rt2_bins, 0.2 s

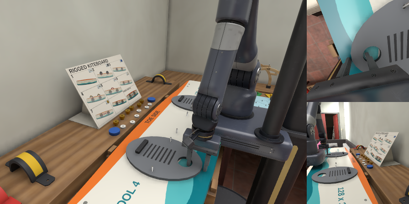R 145 293 25, 1 0 -100, 100 -1 1, 45. Base. Camera 95 802 477, 36 -84 -42, -91 -41 3

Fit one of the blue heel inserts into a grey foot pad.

0 141 126 144 128 128 124 150 128 128 128
